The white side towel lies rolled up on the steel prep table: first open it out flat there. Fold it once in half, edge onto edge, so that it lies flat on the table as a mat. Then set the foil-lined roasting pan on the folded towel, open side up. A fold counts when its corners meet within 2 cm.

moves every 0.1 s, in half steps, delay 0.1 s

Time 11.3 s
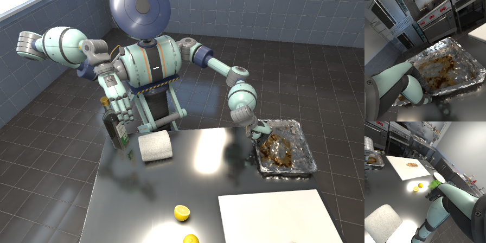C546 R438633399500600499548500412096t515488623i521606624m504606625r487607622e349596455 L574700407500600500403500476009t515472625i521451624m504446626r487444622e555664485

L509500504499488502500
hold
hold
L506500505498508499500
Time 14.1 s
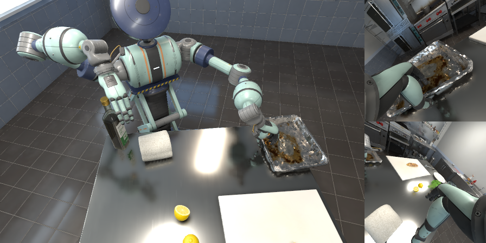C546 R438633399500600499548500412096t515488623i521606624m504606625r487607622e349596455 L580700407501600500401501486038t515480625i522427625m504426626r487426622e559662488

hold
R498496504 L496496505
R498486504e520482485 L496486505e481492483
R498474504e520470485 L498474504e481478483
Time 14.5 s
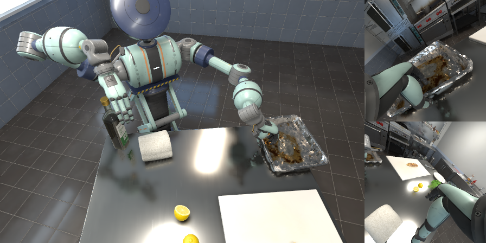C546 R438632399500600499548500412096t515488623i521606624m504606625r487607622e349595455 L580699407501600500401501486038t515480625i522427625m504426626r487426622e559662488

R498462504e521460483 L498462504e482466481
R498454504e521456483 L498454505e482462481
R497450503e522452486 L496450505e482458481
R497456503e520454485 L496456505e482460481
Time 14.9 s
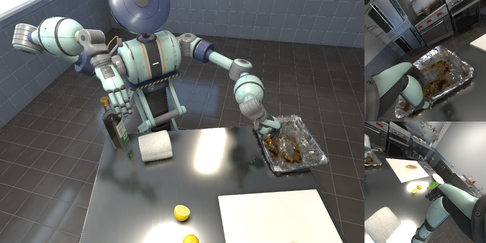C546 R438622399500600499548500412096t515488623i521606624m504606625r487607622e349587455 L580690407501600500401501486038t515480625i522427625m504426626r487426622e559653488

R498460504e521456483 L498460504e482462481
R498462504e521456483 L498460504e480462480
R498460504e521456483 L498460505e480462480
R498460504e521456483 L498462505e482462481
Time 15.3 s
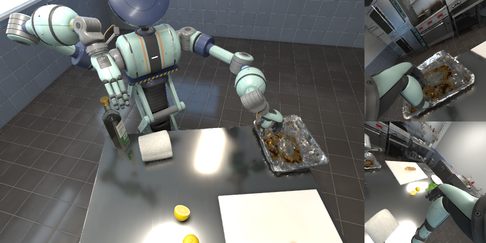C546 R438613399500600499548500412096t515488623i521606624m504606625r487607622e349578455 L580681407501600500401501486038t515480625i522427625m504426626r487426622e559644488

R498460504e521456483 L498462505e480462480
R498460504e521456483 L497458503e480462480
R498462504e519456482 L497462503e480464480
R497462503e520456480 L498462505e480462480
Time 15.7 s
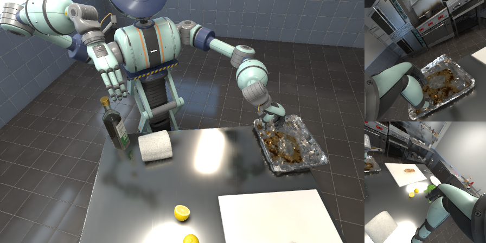C546 R438605399500600499548500412096t515488623i521606624m504606625r487607622e349571455 L580673407501600500401501486038t515480625i522427625m504426626r487426622e559637489

R497458503e521454483 L498458505e480460480
R498460504e521454483 L498458505e480460480
R498460504e522454481 L496460505e479462479
R498464504e520454480 L496466505e480464480
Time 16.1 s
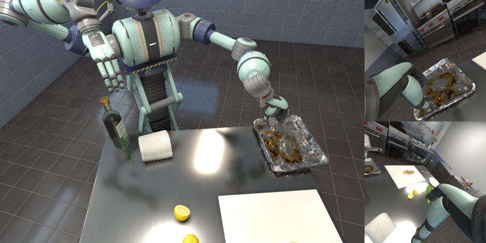C546 R438595399500600499548500412096t515488623i521606624m504606625r487607622e349560455 L580663407501600500401501486038t515480625i522427625m504426626r487426622e559626489

R498476504e520462480 L497478503e480470480
R498490504e522478481 L498490504
hold
hold
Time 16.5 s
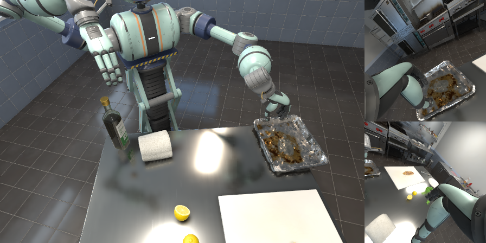C546 R438593399500600499548500412096t515488623i521606624m504606625r487607622e348556455 L580660407501600500401501486038t515480625i522427625m504426626r487426622e559622489

hold
hold
L454498505500516500500t500501500
L409502507500530500500t500504500i499496500m500496500r500496500
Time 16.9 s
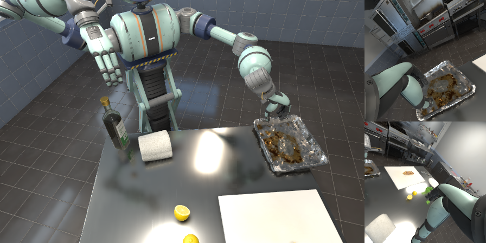C546 R438593399500600499548500412096t515488623i521606624m504606625r487607622e348556455 L577660407501600500400501491038t515480625i522427625m504426626r487426622e560623490

L394504506500534500500t500508500i499492500m500493500r500493500
L395502505500536500500t500510500i500490500m500490500r500490500
L396502505501536503500t500511500i500489500m500489500r500489500
L397502504501534503500t500511500i500489500m500489500r500489500e485494484
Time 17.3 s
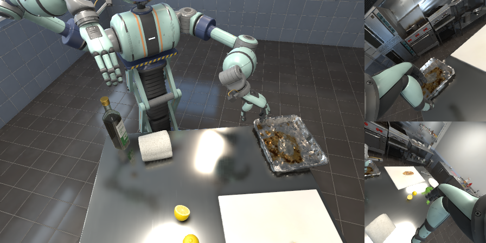C546 R438592399500600499548500412096t515488623i521606624m504606625r487607622e348556455 L554662408501600499402501518058t515490625i521417626m504416626r487416622e560627490

L397504504500534500500t500512500i500489500m500489500r500489500e483480479
L396502505500534500500t500512500i500489500m500489500r500489500e481480478
L394504506501534503500t500512500i500490500m500489500r500489500e475486473
L396502505501534503500t500511499i500492500m500489500r500491500e473490472
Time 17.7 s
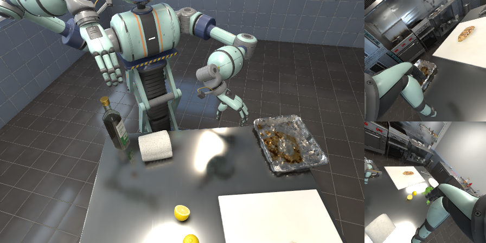C546 R438593399499600499548500412096t515488623i521606624m504606625r487607622e348556455 L534663408501600499408501540084t515503625i521404626m504404626r487404622e558624488

L396502505500536500500t500507498i500492498m500491499r500492500
L398504506500536500500t500504499r500494500
L397502504501534503500i500497499
L397504504502534501500
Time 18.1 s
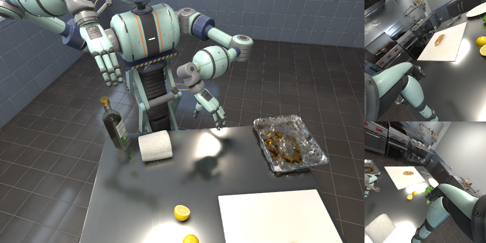C546 R438592399500600499548500412096t515488623i521606624m504606625r487607622e348556455 L509664409500600500424500565096t515512623i521398625m504393625r487393622e551623481

R497498503 L396504505500534500500e460506471
L396504505499534502500e460504473
L396502505499534502500e454504470
L396504505500536500500e455508473
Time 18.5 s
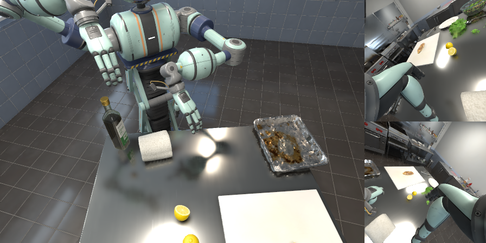C546 R438592399500600499548500412096t515488623i521606624m504606625r487607622e348555455 L486665409500600499444500583096t515512623i521395624m504393625r487393622e542623475

L398506506500536500500e454512475
L399502505500534500500e450506475
L396504505500534500500e449508477
L403502504499532502500e450506479
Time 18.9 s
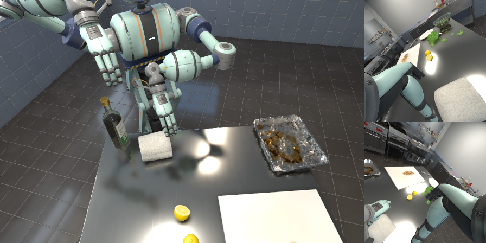C546 R438592399500600499548500412096t515488623i521606624m504606625r487607622e348556455 L463667410501600500469500595096t515512623i521395624m504393625r487393622e530624469

L441502504499520502500e472506489
hold
hold
hold
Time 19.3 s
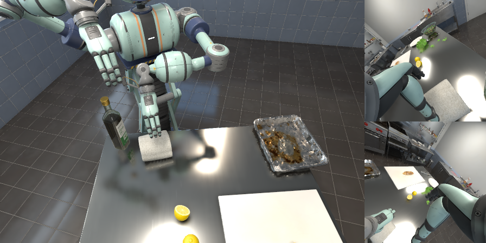C546 R438592399500600499548500412096t515488623i521606624m504606625r487607622e348556455 L456667410500600500477500597096t515512623i521395624m504393625r487393622e526624467

hold
hold
Lt500501499i500498499
Lt500507497i500491496m500496498r500499499
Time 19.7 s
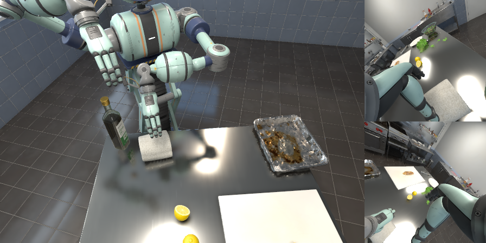C546 R438592399500600499548500412096t515488623i521606624m504606625r487607622e348556455 L456667410500600499477500597096t515512623i521395624m504393625r487393622e526624467

L498498504t500515492i500488493m500488493r500492495
Lt500521487i500479487m500481487r500488492
Lt499517487i500481485m500481486r500480485
Li500485488m500487490
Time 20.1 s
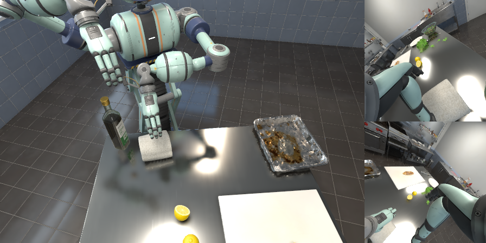C546 R438592399500600499548500412096t515488623i521606624m504606625r487607622e348556455 L456667410500600499477500597096t515532611i521377616m504376613r487380614e526624467

Lt500504495i500493492r500490492
Li500497496r500495496
hold
L498514504
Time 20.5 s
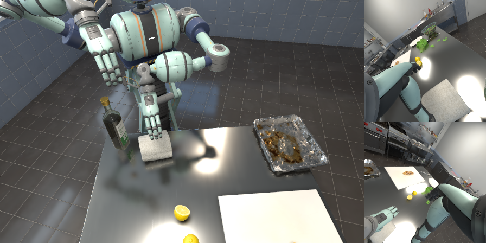C546 R438592399500600499548500412096t515488623i521606624m504606625r487607622e348556455 L456667410500600499477500597096t515536607i521371607m504369609r487369605e526624467

L499538502
L499556502501498498500
L499560502
L499560502
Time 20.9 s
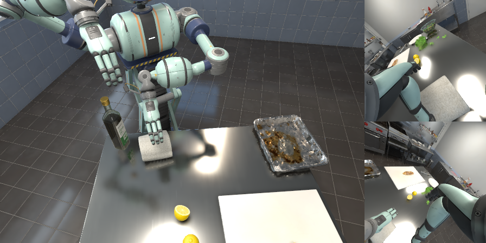C546 R438592399500600499548500412096t515488623i521606624m504606625r487607622e348556455 L456676410500600500476500597096t515536607i521370607m504369608r487369604e526628468

L499560502e499534506
L499560502e498542508
L499560502500498500500e494560513
L499562502e493560515
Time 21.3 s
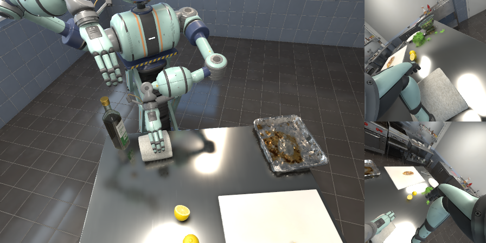C546 R438593399500600499548500412096t515488623i521606624m504606625r487607622e348556455 L456692409500600500476500597096t515536607i521370607m504369608r487369604e525640470

L497560501e493556516
L498546504500500500500e493552516
L498520504e495530511
hold
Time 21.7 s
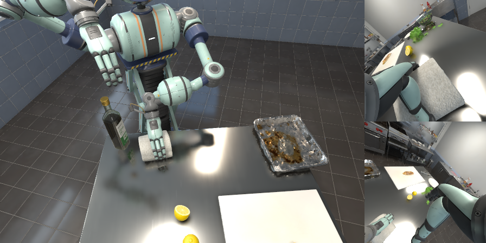C546 R438592399500600499548500412096t515488623i521606624m504606625r487607622e348556455 L456702409500600500475500597096t515536606i521370607m504369608r487369604e523649472

hold
hold
Lt500497503i500504503m500504503r500504503
Lt500493506i500507506m500508506r500507506
Lt500490508i500510508m500511508r500510508
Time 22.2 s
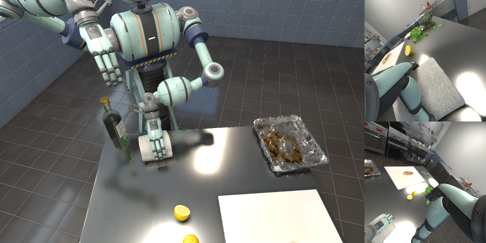C546 R438592399500600499548500412096t515488623i521606624m504606625r487607622e348556455 L456701409500600500475500597096t515536607i521371608m504370609r487370605e523649473

Lt500490508i500511509m500511509r500511509
Lt500492506i500511508m500511508r500511508
Lt500494504i500512508m500511508r500512508
Lt500495503i500512507m500512506r500512506
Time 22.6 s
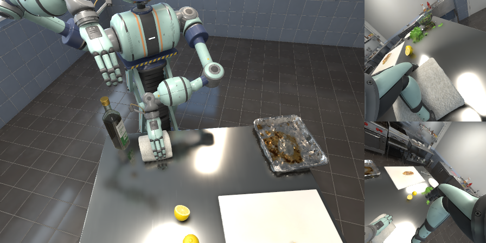C546 R438592399500600499548500412096t515488623i521606624m504606625r487607622e348556455 L456701409500600500475500597096t515524617i521385619m504385621r487384616e523649472

Lt500496502i500512505m500512503r500512504
Lt500495503i500512503m500512501r500511502
Lt500492504i500511501m500511500r500510501
Lt500490504i501508499m500511500r500510500
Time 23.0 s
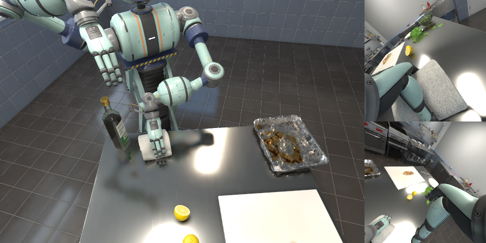C546 R438592399500600499548500412096t515488623i521606624m504606625r487607622e348556455 L456701409500600500475500597096t515519620i520400626m504398625r487397621e523649472

Lt500489504m500506501r500505500
Lt500488502i500501499m500505500r500505500
Lt500489501i500503500r500504500
Lt500490501m500503500
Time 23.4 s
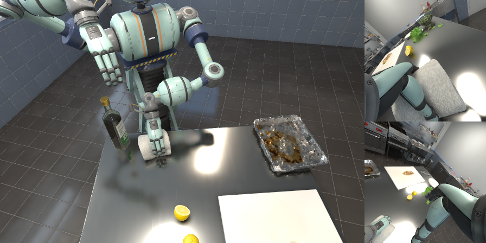C546 R438592399500600499548500412096t515488623i521606624m504606625r487607622e348556455 L456701409500600500475500597087t515508624i521406625m504407625r488406622e523649472

hold
Lt500492500
Lt500483502i500510501m500504500r500505500
Lt501469500i500518500m500509500r500507500
Lt501466498i500520499m500511499r500508500
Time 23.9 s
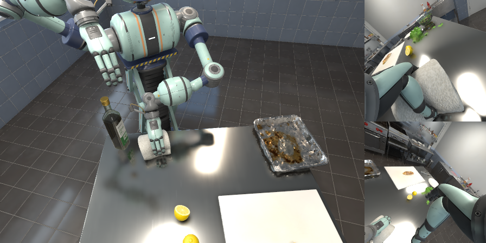C546 R438592399500600499548500412096t515488623i521606624m504606625r487607622e348556455 L456701409500600500475500597071t515497625i521412625m504410625r488410621e523649472

Lt501479498i500513499m500508499r500507500
Lt501488498i500510499m500507499r500509500
Lt500492498m500507500r500511500
Lt500495499i500507500m500506500
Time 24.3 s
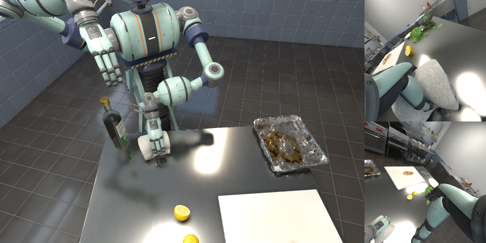C546 R438592399500600499548500412096t515488623i521606624m504606625r487607622e348556455 L456701409500600500475500597053t516486625i521419625m504417625r488417622e523649472

Lt500495499i500506500m500504500r500508500
Lt500496500i500504500
Lt499495500m500502500
Lt499495500i500503500m500501500
Lt499495500
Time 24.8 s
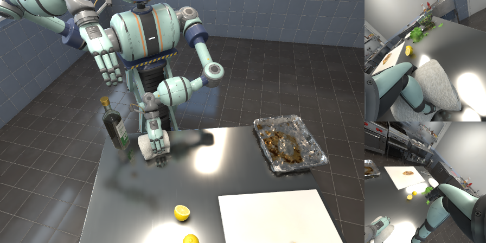C546 R438592399500600499548500412096t515488623i521606624m504606625r487607622e348556455 L456701409500600500475500597058t516493624i521420626m504420625r488423622e523649472

Lt499495500
Lt499495500i500503500
L498484504
L498448504t499495500
L499418502
L500410500500502500500i500503500e508456486
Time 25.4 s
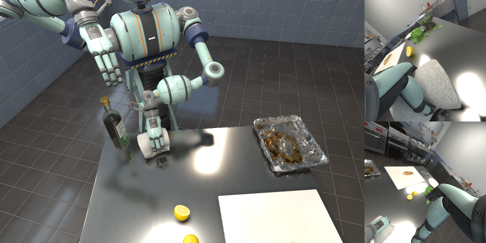C546 R438592399500600499548500412096t515488623i521606624m504606625r487607622e348556455 L456694409500600500475500597060t516494624i521419626m504420625r488423622e524645471

L505426498500508500500e515458491
L513458495502522501500
L519480491502532501500
L523494488500536500500
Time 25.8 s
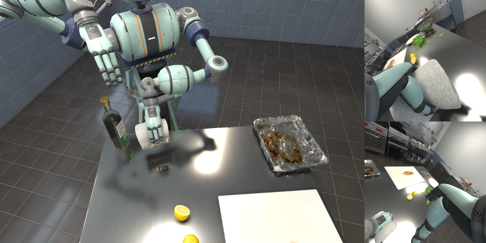C546 R438592399500600499548500412096t515488623i521606624m504606625r487607622e348556455 L458681408500600501487499599060t516494624i521419626m504420625r488424622e529639471

L523494488500538500500
L522494490500538500500
L520496489500536500500
L520496489502536501500
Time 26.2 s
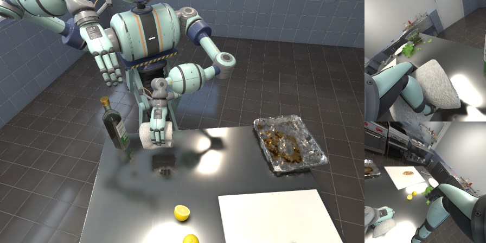C546 R438592399500600499548500412096t515488623i521606624m504606625r487607622e348556455 L463680405501600500512500599059t516494624i521420626m504420625r488424622e536637474

L523496488502536501500
L523496488499536502500
L522496490499538502500
L522496490500538500500
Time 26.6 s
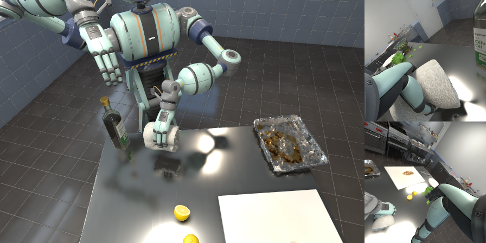C546 R438592399500600499548500412096t515488623i521606624m504606625r487607622e348556455 L468680402500600500541500591058t516493624i521420626m504420625r487425622e543636478

L522494490500538500500
L522494490500538500500
L522496490500536500500
L520496489500536500500
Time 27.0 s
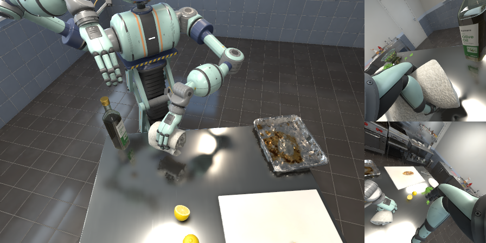C546 R438592399500600499548500412096t515488623i521606624m504606625r487607622e348556455 L473679399500600500563500578058t517493624i521420626m504420625r487425622e544635478

L521496492500538500500
L521494492500538500500
L522496490501538498500
L520496489501538498500
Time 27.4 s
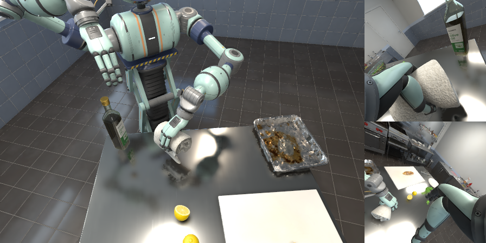C546 R438592399500600499548500412096t515488623i521606624m504606625r487607622e348556455 L478679396500600500581500558058t517493624i521420626m504420625r487425622e543636478

L519494491500538500500
L521494492500538500500
L520494494500538500500
L520494494500538500500
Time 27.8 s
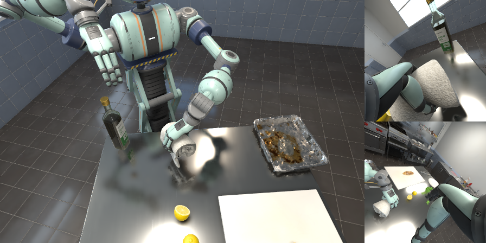C546 R438592399500600499548500412096t515488623i521606624m504606625r487607622e348556455 L484678392500600501596500529057t517493624i521420626m504420625r487425622e535635473

L520494496501532498500e436470466
L508496502499518497500e454474475
L502496505
hold
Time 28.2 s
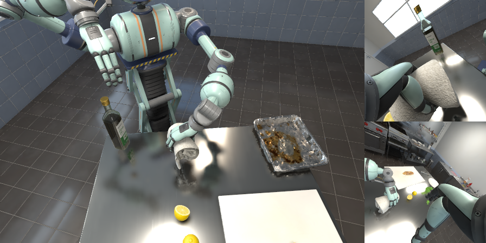C546 R438593399500600499548500412096t515488623i521606624m504606625r487607622e348556455 L487678391500600501599500511057t517492624i521420626m504420625r487425622e531631470

hold
hold
hold
hold
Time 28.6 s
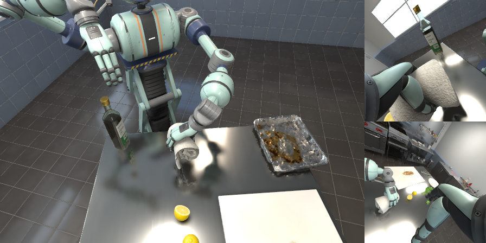C546 R438592399500600499548500412096t515488623i521606624m504606625r487607622e348556455 L487678391500600501599500511057t517492624i521420626m504420625r487425622e531631470

hold
hold
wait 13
L507532508e474502490
L516566509e475508493
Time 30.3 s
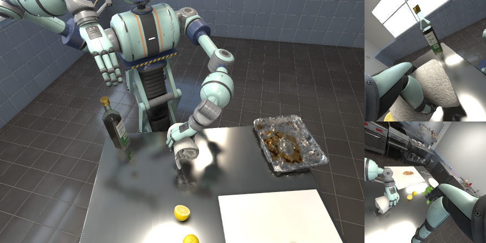C546 R438592399500600499548500412096t515488623i521606624m504606625r487607622e348556455 L487678391500600501599500512057t517492624i521420626m504420625r487425622e531631470

L526572510e472520494
L530556511e470524493
L535540514
L542522515
